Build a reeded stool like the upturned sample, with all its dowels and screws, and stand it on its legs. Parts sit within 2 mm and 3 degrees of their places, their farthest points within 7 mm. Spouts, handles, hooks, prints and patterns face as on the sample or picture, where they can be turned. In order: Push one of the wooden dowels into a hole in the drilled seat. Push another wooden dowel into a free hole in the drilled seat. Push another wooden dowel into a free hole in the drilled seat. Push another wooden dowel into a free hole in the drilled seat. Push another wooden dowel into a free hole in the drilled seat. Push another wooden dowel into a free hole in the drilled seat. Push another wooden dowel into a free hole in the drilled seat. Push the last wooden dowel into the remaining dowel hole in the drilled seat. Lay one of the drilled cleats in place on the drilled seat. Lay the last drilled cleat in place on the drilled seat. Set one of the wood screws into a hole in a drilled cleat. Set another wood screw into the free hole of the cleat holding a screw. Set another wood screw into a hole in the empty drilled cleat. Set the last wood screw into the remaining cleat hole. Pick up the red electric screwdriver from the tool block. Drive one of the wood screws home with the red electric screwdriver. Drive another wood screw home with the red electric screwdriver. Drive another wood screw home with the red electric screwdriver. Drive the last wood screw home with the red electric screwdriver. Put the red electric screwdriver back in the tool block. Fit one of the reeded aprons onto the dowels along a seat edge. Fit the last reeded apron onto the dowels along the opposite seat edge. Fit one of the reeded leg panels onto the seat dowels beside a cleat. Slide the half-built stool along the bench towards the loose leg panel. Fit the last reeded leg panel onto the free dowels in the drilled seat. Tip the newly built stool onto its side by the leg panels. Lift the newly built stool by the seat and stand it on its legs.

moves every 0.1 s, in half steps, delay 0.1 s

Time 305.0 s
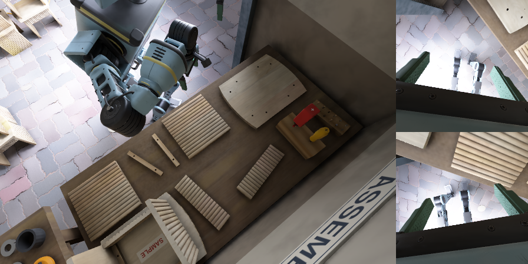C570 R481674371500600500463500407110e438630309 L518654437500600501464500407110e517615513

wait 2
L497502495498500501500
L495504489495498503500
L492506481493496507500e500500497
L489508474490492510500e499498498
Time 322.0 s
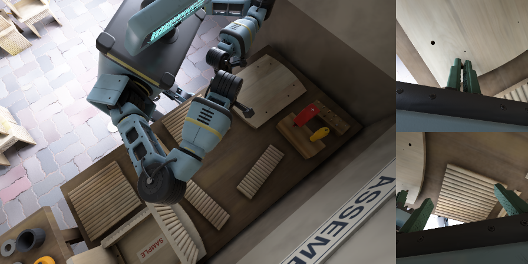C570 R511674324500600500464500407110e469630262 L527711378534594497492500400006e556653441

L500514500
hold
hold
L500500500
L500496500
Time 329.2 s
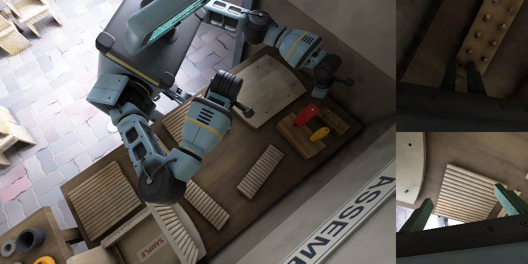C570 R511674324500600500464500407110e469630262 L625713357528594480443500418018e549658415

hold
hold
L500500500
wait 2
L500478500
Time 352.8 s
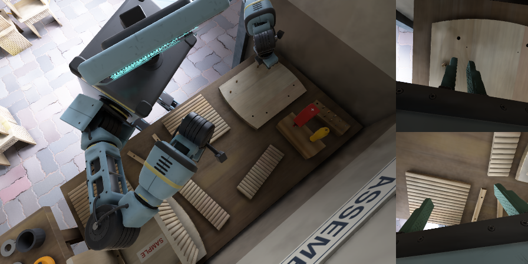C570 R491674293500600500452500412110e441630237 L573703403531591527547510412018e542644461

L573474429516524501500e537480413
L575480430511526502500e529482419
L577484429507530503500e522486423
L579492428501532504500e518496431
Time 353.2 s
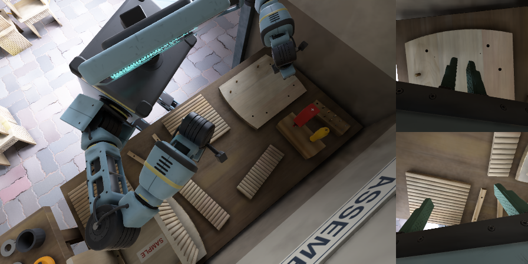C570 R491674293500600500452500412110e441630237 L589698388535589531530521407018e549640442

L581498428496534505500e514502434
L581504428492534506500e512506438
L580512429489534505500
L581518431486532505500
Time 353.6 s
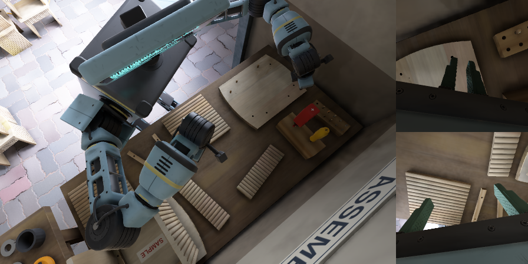C570 R491674293500600500452500412110e441630237 L607698371536591519505519402018e552642428

L579522432482530505500
L576526437481526504500
L567526446481520501500
L553522458486514500500
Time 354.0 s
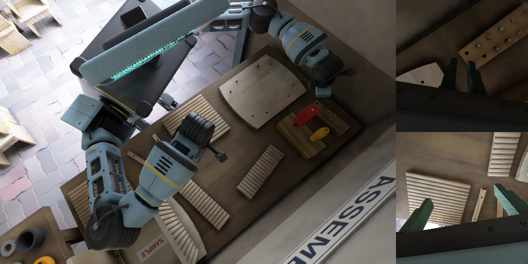C570 R491674293500600500452500412110e441630237 L623702357534594501484506401018e552649412

L539516472490508500500
L520510486
hold
L501500502499500498500
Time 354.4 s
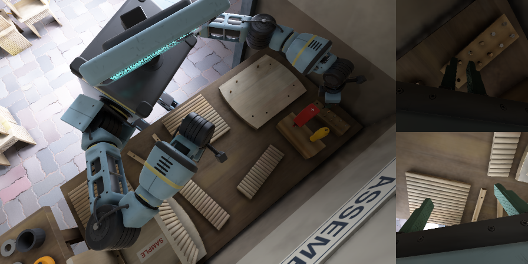C570 R491674293500600500452500412110e441630237 L629705351533594493479500402018e550652403

hold
hold
hold
hold
L501502502
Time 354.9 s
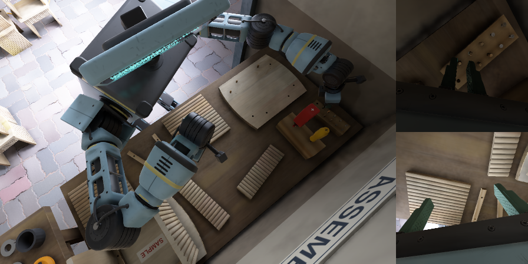C570 R491674293500600500452500412110e441630237 L629705352534594493479500402018e550651404

hold
hold
hold
L500518500
L500534500
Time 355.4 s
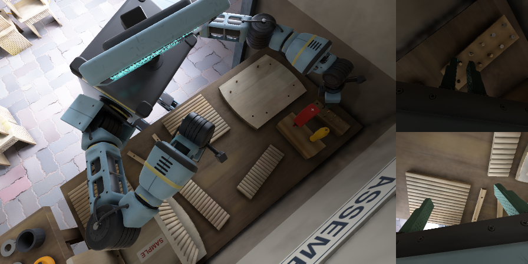C570 R491674293500600500452500412110e441630237 L629705352534594493479500402018e550652404

L501540502
L503530500
L500518500
hold
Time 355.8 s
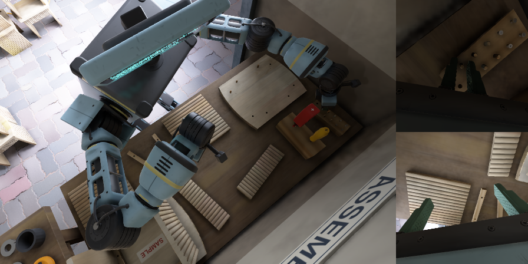C570 R491674293500600500452500412110e441630237 L630713352534594493479500402018e550656403

hold
L500500500500500500482
hold
hold
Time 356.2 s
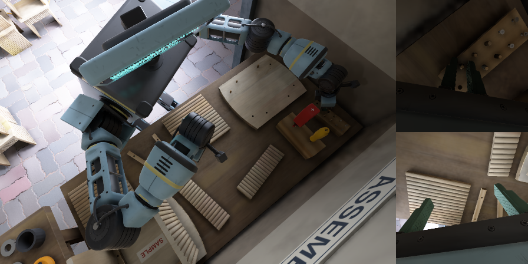C570 R491674293500600500452500412110e441630237 L629713352534594493479500402007e550656403

hold
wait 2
L500480500e502482496
L498458501
L489448515503496498500
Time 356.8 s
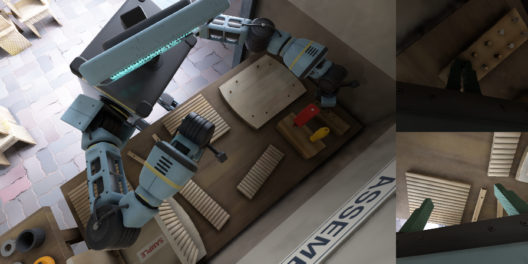C570 R491674293500600500452500412110e441630237 L630710352534594493479500402006e550652404

L475456534508490497500
L462462554512482496500
L449470567515476494500
L441476576517474493500e499464582
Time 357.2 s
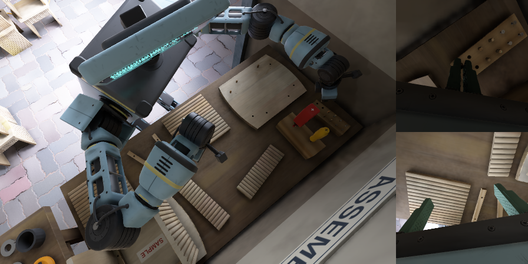C570 R491674293500600500452500412110e441630237 L623701360537593503489507401006e552646420

L437480581515472494500
L435486582512468496500
L433494582509466499500
L433502582504468499500
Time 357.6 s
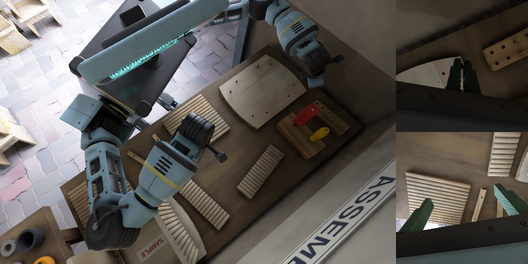C570 R491674293500600500452500412110e441630237 L610697378539590520511517402006e550641436

Re500500500 L433510582497470500500e480498580
L435516582491470501500
L437520581488470501500
L442522577487474502500
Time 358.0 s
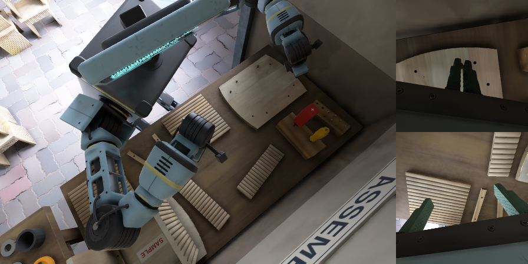C570 R491674293500600500452500412110e441630237 L595699396535590526533514407006e545643455

L447522571487478502500
L453520565487480502500
L458518559486482500500
L466516549488484501500
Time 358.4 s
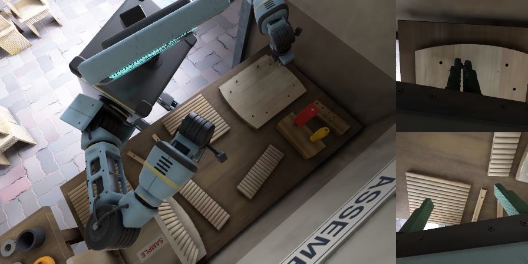C570 R491674293500600500452500412110e441630237 L584704411530593521548504412006e536647472

L475514537491488501500
L485508520
hold
hold
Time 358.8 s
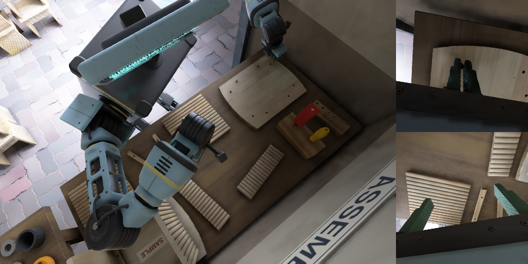C570 R491674293500600500452500412110e441630237 L579706418529594518554500416006e531649478

hold
hold
L500508500
L499516498
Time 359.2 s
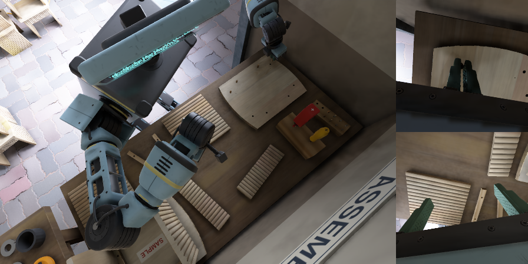C570 R491674293500600500452500412110e441630237 L579707417529594518554500416006e531649477

L499520498e503498498
L499518498500498500500
L499514498
L499514498500500500500
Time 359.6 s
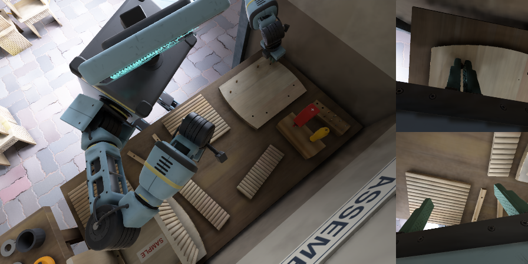C570 R491674293500600500452500412110e441630237 L579711417529594519555500416006e532649477

L500514500
L500512500
L500508500
hold
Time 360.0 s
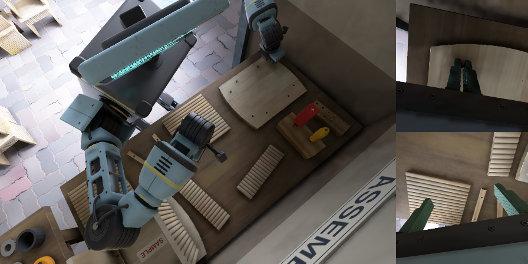C570 R491674293500600500452500412110e441630237 L579712417529594519555500416006e532649477

hold
hold
L500500500500500500510
L500494500500500500507
L502486499
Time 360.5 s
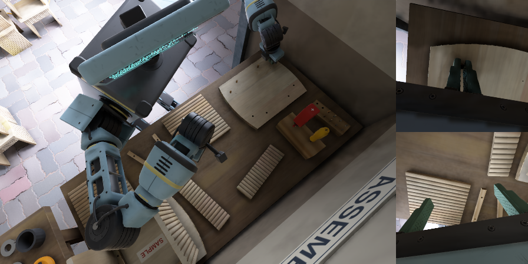C570 R491674293500600500452500412110e441630237 L579713417529594519555500416015e532649477

L500480500
L500480500
L500484500
hold
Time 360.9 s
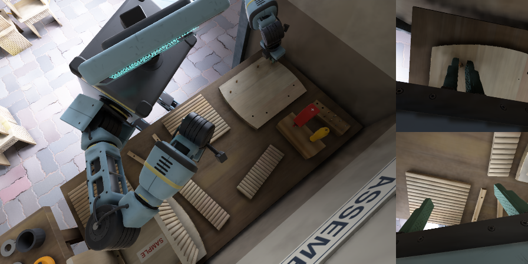C570 R491674293500600500452500412110e441630237 L579709417529594519555500416013e532649477

hold
L500500500500500500487
hold
hold
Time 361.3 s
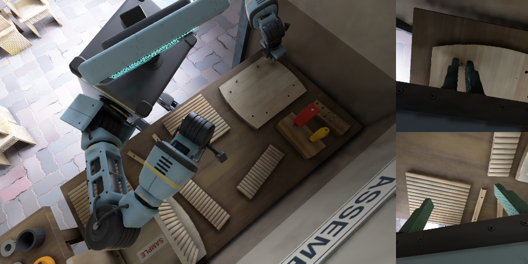C570 R491674293500600500452500412110e441630237 L579708417529594519555500416004e532648477

hold
L500502500
L500510500
L500520500
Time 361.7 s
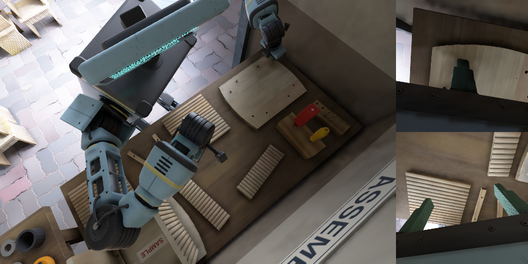C570 R491674293500600500452500412110e441630237 L579709417529594519555500416000e532649477

L500524500
L501526502
L501532502
L501534502
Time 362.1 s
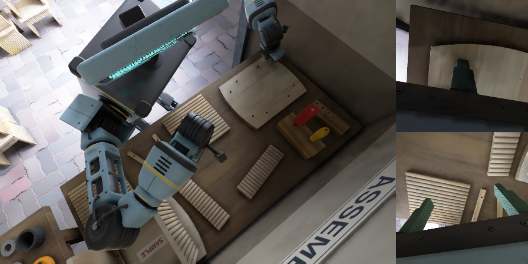C570 R491674293500600500452500412110e441630237 L579712417530594519555499416000e532650477

hold
L501530502
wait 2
L502508503
L500488500
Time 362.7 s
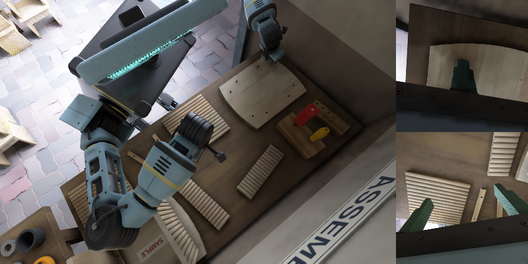C570 R490674293500600500452500412110e441630237 L579712417530594519555499416000e532650477

L487468475e512482486
L473454444
L465456422
L461466413
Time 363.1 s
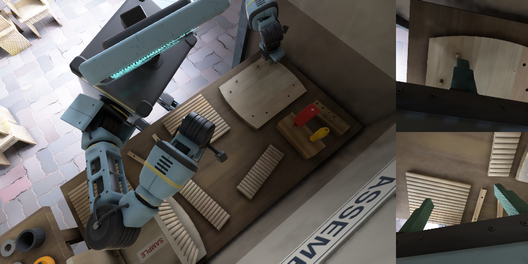C570 R491674293500600500452500412110e441630237 L575705409529594519555500416000e537646470

L460472416500500503500e539478434
L463474423e534476434
L472478439e525482448
L480486458e516490464
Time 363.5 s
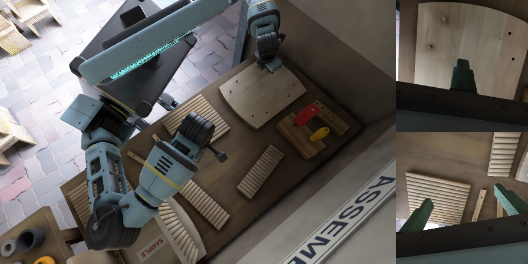C570 R491674293500600500452500412110e441630237 L567698391529594519554500416000e544641457

L491494480e508494480
hold
hold
hold
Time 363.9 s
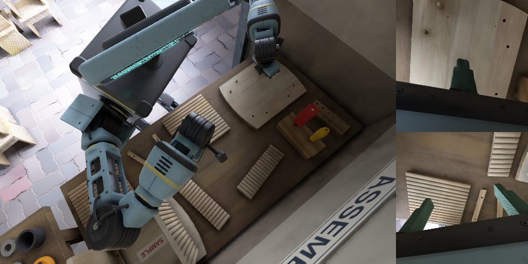C570 R491674293500600500452500412110e441630237 L565697388528594519555500416000e545641454

B500501495
B501503481
B503506463
L500500500 B504508449
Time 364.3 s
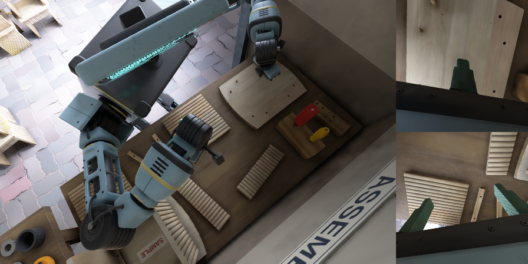C570 R487674290500600500447500415110e434630237 L567697380529594517550500413000e550641448

B503509445
B503508452
B502505466
B501502485
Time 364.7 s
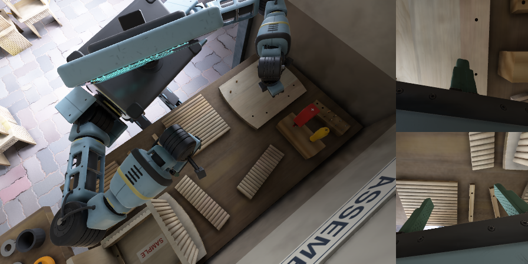C570 R477674284500600500436500423110e417630239 L569697362531594513537500407000e562641431

hold
hold
hold
hold
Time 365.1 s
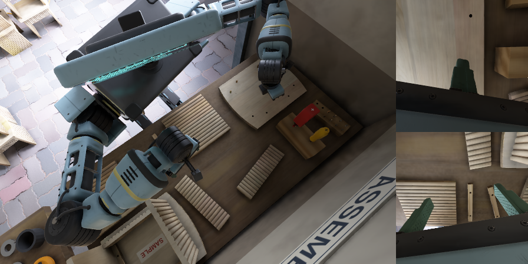C570 R477674284500600500435500424110e416630239 L569697362532594513537500407000e562641431

hold
L521502505500506500518
L544504511500514500500
L567506512500522500500
L582504509499530498500
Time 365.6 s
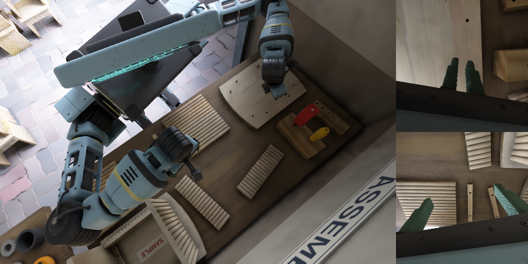C570 R477674284500600500435500424110e416630239 L575698363532594510530500405018e561642435

L589500498498532497500
L590498488496532498500
L589496477494534499500e499496496
L587494471492534499500
